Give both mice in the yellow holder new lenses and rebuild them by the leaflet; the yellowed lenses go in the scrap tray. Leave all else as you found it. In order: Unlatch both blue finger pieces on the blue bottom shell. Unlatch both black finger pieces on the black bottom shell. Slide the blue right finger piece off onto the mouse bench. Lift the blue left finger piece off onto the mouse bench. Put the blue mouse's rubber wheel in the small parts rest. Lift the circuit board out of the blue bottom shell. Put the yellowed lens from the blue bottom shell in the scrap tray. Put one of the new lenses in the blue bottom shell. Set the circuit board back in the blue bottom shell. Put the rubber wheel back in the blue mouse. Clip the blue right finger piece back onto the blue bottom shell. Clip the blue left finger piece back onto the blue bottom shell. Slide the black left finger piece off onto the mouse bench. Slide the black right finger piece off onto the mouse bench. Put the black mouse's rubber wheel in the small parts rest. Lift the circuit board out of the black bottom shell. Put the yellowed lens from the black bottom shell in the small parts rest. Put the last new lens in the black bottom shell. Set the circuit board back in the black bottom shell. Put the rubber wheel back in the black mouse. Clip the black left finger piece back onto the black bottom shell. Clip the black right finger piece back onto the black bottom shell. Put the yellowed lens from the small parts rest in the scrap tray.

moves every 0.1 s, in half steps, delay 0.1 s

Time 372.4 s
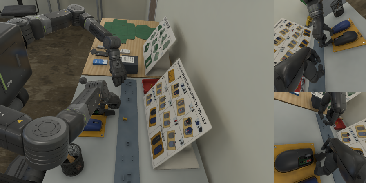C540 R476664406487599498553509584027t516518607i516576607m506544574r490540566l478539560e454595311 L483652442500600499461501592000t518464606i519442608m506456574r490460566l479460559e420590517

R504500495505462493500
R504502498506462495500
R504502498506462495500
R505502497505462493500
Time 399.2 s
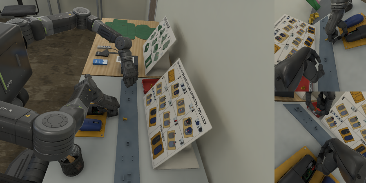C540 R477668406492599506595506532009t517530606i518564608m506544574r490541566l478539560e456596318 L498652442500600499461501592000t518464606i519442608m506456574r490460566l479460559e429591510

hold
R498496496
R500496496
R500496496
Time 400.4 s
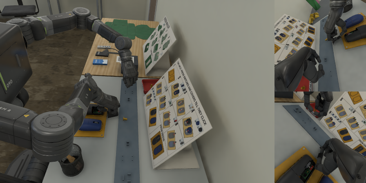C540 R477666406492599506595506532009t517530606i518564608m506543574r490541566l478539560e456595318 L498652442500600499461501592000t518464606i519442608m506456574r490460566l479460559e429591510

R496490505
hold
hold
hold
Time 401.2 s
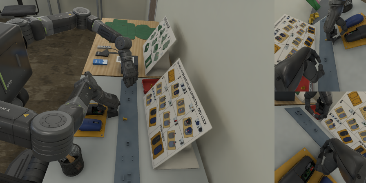C540 R477665407491599508594506533013t517527606i518566608m506543574r490541566l478539560e456594317 L498652442500600499460501592000t518464606i519442608m506456574r490460566l479460559e429591510

R499516498
R499512498
hold
hold
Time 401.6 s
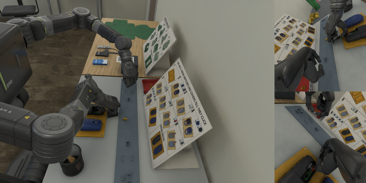C540 R477668407491599508594506533013t518527606i518567608m506543574r490541566l478539560e455597317 L498652442500600499461501592000t518464606i519442608m506456574r490460566l479460559e429591510

hold
R498498496t500503500i500497500
R497500495t500505500i500495500
Ri500495500
Rt500503500i500495500
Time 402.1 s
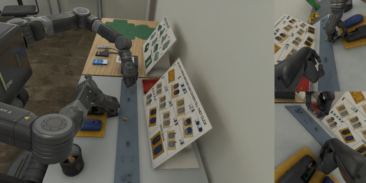C540 R477668406491599508594506533007t518531606i518563608m506543574r490541566l478539560e455597317 L498652442500600499461501592000t518464606i519442608m506456574r490460566l479460559e429591510

Ri501495500
Rt500499499i501498499m500500499
R499498498t500502498i501497497m500500497r500500497l501500498
hold
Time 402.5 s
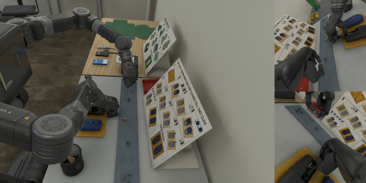C540 R477668406491599508594506533007t518530607i518561608m506543574r490541566l478539559e455597317 L498652442500600499461501592000t518464606i519442608m506456574r490460566l479460559e429591510

Rt500505498i500495498m500500497r500500497l501500497
Rm500500497r500500497
Rm500500497l500500498
R499494498t500503498m500500497r500500497l500500498
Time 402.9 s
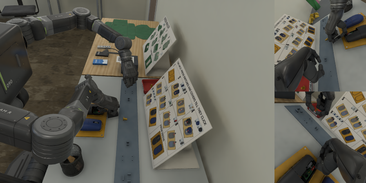C540 R477668406491599508594506533007t518531607i518562609m506543569r490541561l479539556e455597317 L498652442500600499461501592000t518464606i519442608m506456574r490460566l479460559e429591510

R497486499
R496476497m500500497r499501498l500501498
R493468499
R491468500501508502500e502478504
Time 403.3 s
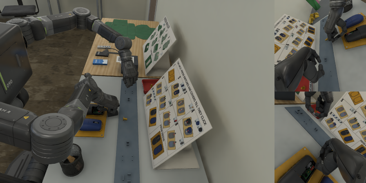C540 R477665406491599508594506533006t518531607i518562609m506543566r490541559l479540554e455596317 L498652442500600499461501592000t518464606i519442608m506456574r490460566l479460559e429591510

R488472499504518503500m500501499r500501498l500501499
R487480500506530503500
R486482498506534503500
R485484501505532502500
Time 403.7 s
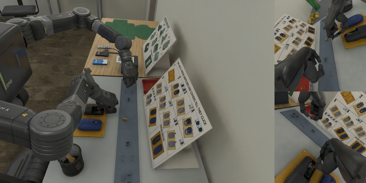C540 R475660407490599513598507517007t518531607i518562609m506544565r490542557l478541553e456594318 L498652442500600499461501592000t518464606i519442608m506456574r490460566l479460559e429591510

R487486500504526503500
R491490500503518501500
hold
hold
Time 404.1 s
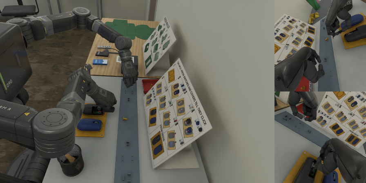C540 R473658407491598516600508504007t518531607i518562609m506544565r490542557l478541552e456595320 L498652442500600499461501592000t518464606i519442608m506456574r490460566l479460559e429591510

hold
R478498500
R458498502502498499500e501498506
R445498502503498496500
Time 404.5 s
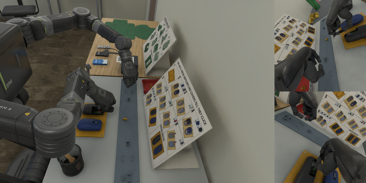C540 R469658407491598517600508504007t518531606i518562609m506544565r490542557l478541552e456595320 L498652442500600499461501592000t518464606i519442608m506456574r490460566l479460559e429591510

R446500501
R452508503
R462514502
R477518499
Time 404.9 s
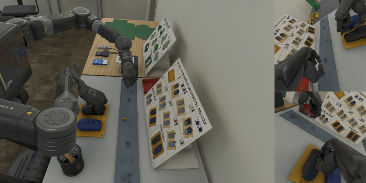C540 R461659408493598517600506505007t518531606i518562609m506544565r490542557l478541552e456596322 L497652442500600499460501592000t518464606i519442608m506456574r490460566l479460559e429591510

R487516498
R494510497
hold
hold
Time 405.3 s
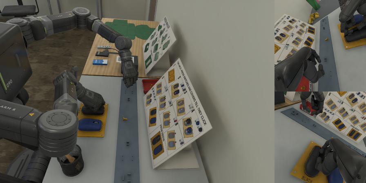C540 R459662408493598517600506505007t518531606i518562609m506544565r490542557l478541552e456599323 L498652442500600499461501592000t518464606i519442608m506456574r490460566l479460559e429591510

hold
R500500500502498499500
hold
R499502498
R499504498
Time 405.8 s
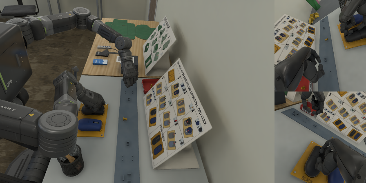C540 R459663408493598518600506506007t518531606i518562609m506544565r490542557l478541552e456599322 L498652442500600499461501592000t518464606i519442608m506456574r490460566l479460559e429591510

hold
hold
hold
hold
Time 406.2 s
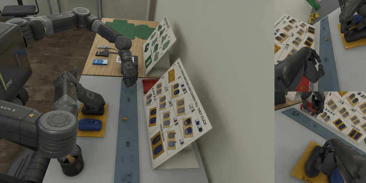C540 R459663408493598518600506506007t518531607i518562608m506544565r490542557l478541552e456599322 L497652442500600499460501592000t518464606i519442608m506456574r490460566l479460559e429591510

hold
hold
R498496496
R498492496
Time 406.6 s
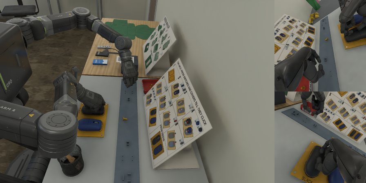C540 R459663408493598518600506506007t518531607i518562608m506544565r490542557l478541552e456599322 L498652442500600499460501592000t518464606i519442608m506456574r490460566l479460559e429591510

hold
hold
hold
R499488498e501486502
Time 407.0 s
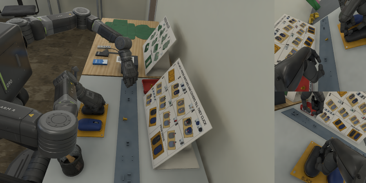C540 R459662408493598518600506506007t518531607i518562609m506544565r490542557l478541552e456599322 L498652442500600499461501592000t518464606i519442608m506456574r490460566l479460559e429591510

R501480497
R508476498
R515480499t499503499
R526486498i502493497
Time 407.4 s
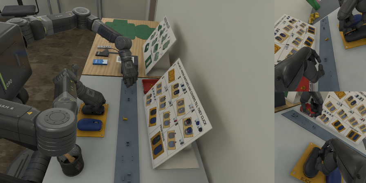C540 R460659408493598518600506506007t518531607i518562609m506544565r490542557l478541552e456596322 L498652442500600499460501592000t518464606i519442608m506456574r490460566l479460559e429590510

R532490497
R538496496
R538498496
R537500494
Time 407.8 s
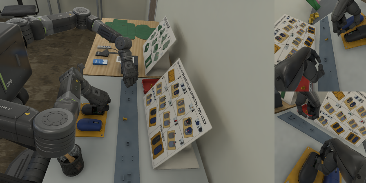C540 R467658408493598518600506506007t517530607i519561609m506544565r490542557l478541552e456595320 L498652442500600499461501592000t518464606i519442608m506456574r490460566l479460559e429590510

R533500494499500498500e500492496
R520500496
R508498498
R499498498
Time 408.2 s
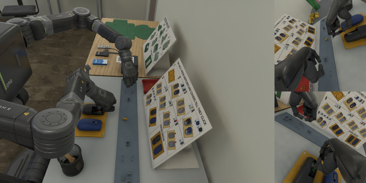C540 R473658407493598517600506506007t517530607i519561609m506544565r490542557l478541552e456594319 L498652442500600499461501592000t518464606i519442608m506456574r490460566l479460559e429590510

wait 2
R482498500504502503500i500495497
R467496502505504506500
R458496502507506505500
R458496502507506505500
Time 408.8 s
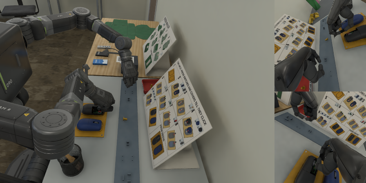C540 R470658407492598519600508505007t517530608i518561608m506544565r490542557l478541552e456595319 L498652442500600499460501592000t518464606i519442608m506456574r490460566l479460559e429590510

R460500501506506503500
R463504499505504504500
R470508500
R477512499e501506506
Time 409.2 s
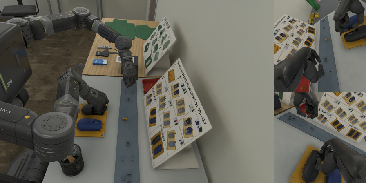C540 R463658408490597523599510501007t517530608i518561608m506544565r490542557l478541552e456598319 L498652442500600499461501592000t518464606i519442608m506456574r490460566l479460559e429590510

R484514499
R490512498
R496506497
R499502498
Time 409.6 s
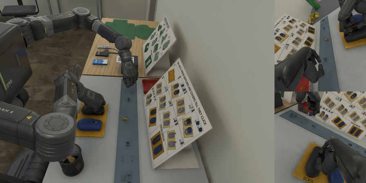C540 R459661408489597524599511501007t517530608i518561608m506544565r490542557l478541552e456599320 L498652442500600499461501592000t518464606i519442608m506456574r490460566l479460559e429591510

hold
Rt501504497
hold
R497498499500498500500
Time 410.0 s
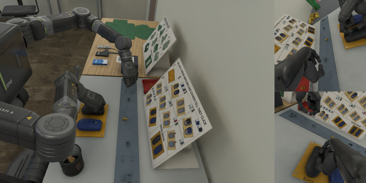C540 R459662408489597524599511501007t517530608i518561608m506544565r490542557l478541552e456599320 L498652442500600499461501592000t518464606i519442608m506456574r490460566l479460559e429591510

R497500499500494500500
R498502496500494500500
R498504496
hold
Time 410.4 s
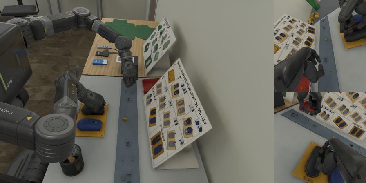C540 R459662408488597523599511504007t518531607i518561608m506544565r490542557l478541552e456599319 L498652442500600499461501592000t518464606i519442608m506456574r490460566l479460559e429591510

R497504499
hold
hold
hold
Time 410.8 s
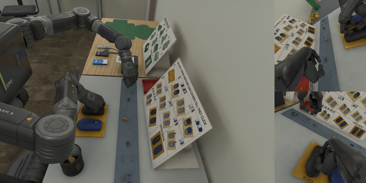C540 R459663408488597523599511504007t519531607i518561608m506544565r490542557l478541552e455600319 L498652442500600499461501592000t518464606i519442608m506456574r490460566l479460559e429591510

R499498498t499503498i501496498
Rt498502498m500500501r500500501
R502498499m500500502r500500502l501499501
Rl501499502
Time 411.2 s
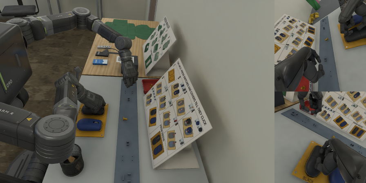C540 R459663408488597523599511504007t518531607i518561608m506544565r490542557l478541553e455600319 L498652442500600499461501592000t518464606i519442608m506456574r490460566l479460559e429591510

Rm500500502r500500502
hold
hold
R499496498
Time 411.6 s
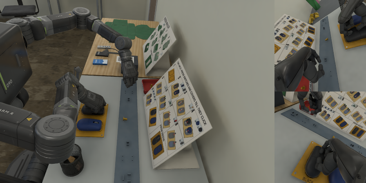C540 R460663408488597523599511504007t518531607i519561608m506544567r490542560l479540554e455600319 L498652442500600499461501592000t518464606i519442608m506456574r490460566l479460559e429591510

R498492496
R498490496502500499500
R496492497505500497500
R496496497514500497500
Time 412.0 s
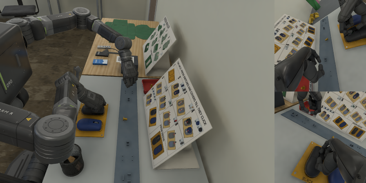C540 R460662408489596524599511504007t517531607i519561608m506544568r490542560l479540554e455600319 L498652442500600499461501592000t518464606i519442608m506456574r490460566l479460559e429591510

R497498495524500494500
R498498492532502492500e478528450
R496500493534502491500
R495500496529502494500t501502499i500496498
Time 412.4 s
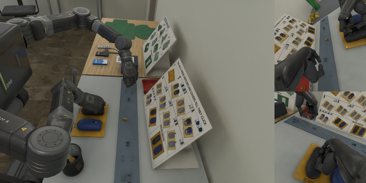C540 R460662408493590542600505505007t517531607i519561608m506544568r490542560l479540554e452605309 L498652442500600499461501592000t518464606i519442608m506456574r490460566l479460559e429591510

R496500497522502495500
hold
hold
hold
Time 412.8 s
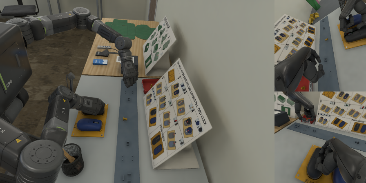C540 R459662408496586551600503504007t518531607i518561608m506544568r490542560l479540554e449609305 L498652442500600499461501592000t518464606i519442608m506456574r490460566l479460559e429591510

hold
R499498498500498500500
R499498498501496502500
R499498498501494502500
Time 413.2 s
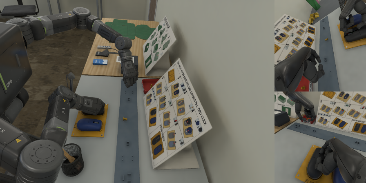C540 R459662408495586551600503505007t518531607i518561608m506544568r490542560l479540554e449609305 L498652442500600499460501592000t518464606i519442608m506456574r490460566l479460559e429591510

R500498500500494500500
R500498500500496500500
hold
R499498498
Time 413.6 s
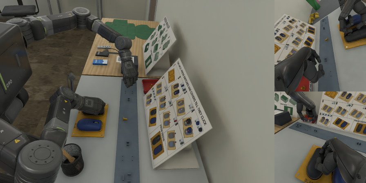C540 R460662408493586551600504508007t518531607i518561608m506544568r490542560l479540554e449608304 L498652442500600499461501592000t518464606i519442608m506456574r490460566l479460559e429591510

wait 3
R497500499
R497502499
hold
R499500498
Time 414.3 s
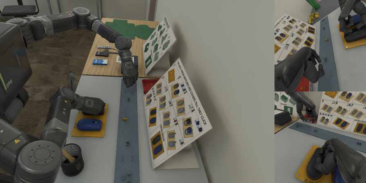C540 R460662408493586551600504508007t518531607i518561608m506544568r490542560l479540554e449608304 L498652442500600499461501592000t518464606i519442608m506456574r490460566l479460559e429591510

R499500498
hold
R497500499
R497500499
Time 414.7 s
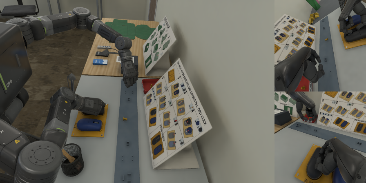C540 R460662408493586551600504508007t518531607i518561608m506544568r490542560l479540554e449609304 L498652442500600499461501592000t518464606i519442608m506456574r490460566l479460559e429591510

hold
hold
Rt499501499i501497499
Ri500499500
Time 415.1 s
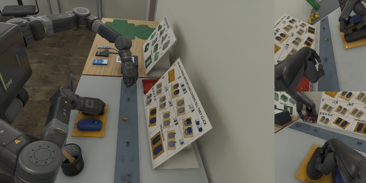C540 R460663408493586551600504508007t518531607i518561608m506544568r490542560l479540554e449609304 L498652442500600499461501592000t518464606i519442608m506456574r490460566l479460559e429591510

Rt500499500i500501500
Rt500498500
Rt500497501i499502500
Rt500497501i499503500
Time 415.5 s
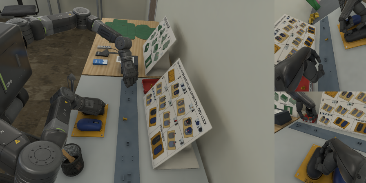C540 R460663408493586551600504508008t518530606i518562608m506544568r490542560l479540554e449609304 L498652442500600499461501592000t518464606i519442608m506456574r490460566l479460559e429591510

Rt500497500
Rt500497500
hold
R499498498
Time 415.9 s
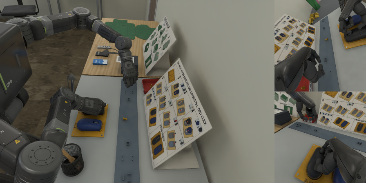C540 R460663408493586551600504508013t518527607i517565609m506544568r490542560l479540554e449609304 L498652442500600499461501592000t518464606i519442608m506456574r490460566l479460559e429591510

R499496498
R498492496t500501500
R498488496i500501500m500500501r500500501l500500501
R497484495t499502500m500499504r500499503l500500502
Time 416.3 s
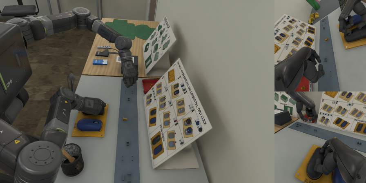C540 R460662408493586551600504508013t518527607i517565609m506544568r490542560l479540555e449609304 L498652442500600499461501592000t518464606i519442608m506456574r490460566l479460559e429591510

R499484494498498501500m500499505r500498503
R500488496491498500500i500500499m500500504r500498503l500500502e512472510
R503494496482498500500m500500503r500500502
R504498498472496503500r500500502l500500502
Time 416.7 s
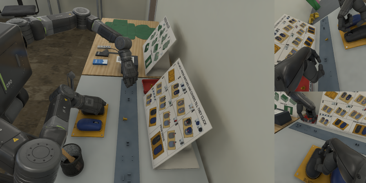C540 R460660407492588548599504509012t518528607i517566608m506544573r490540564l478540557e449606304 L498652442500600500461500592000t518464606i519442608m506456574r490460566l479460559e429591510

R504500495464496505500
R504500495462494504500r500500501
R504500495461494503500l500499501
R504500495461494503500r500500501e519458562
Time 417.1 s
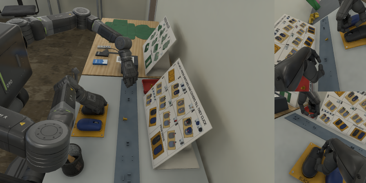C540 R461661406488597522599510511011t518528607i517566608m506543574r490540565l478540559e455596315 L498652442500600500461501592000t518464606i519442608m506456574r490460566l479460559e429591510

R503500496463494503500
R503500496470496502500
R501500497479498502500l501500500
R499498498488498502500
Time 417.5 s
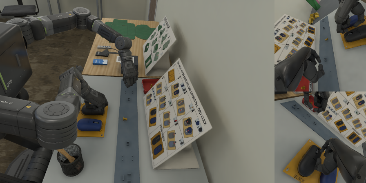C540 R462661405486599502598514511011t518528607i517566608m506543574r490540566l478539559e457591323 L498652442500600499461501592000t518464606i519442608m506456574r490460566l479460559e429591510

hold
hold
hold
R499506498501500497500
R499512498
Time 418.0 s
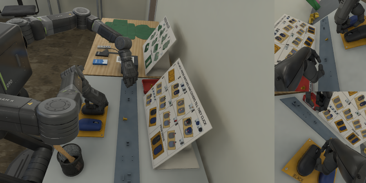C540 R462661404486599499598515512011t518528607i517566608m506543574r490540566l479539559e457590326 L498652442500600499461501592000t518464606i519442608m506456574r490460566l479460559e429591510

R499512498499500498500
R499506498
R499506498
hold
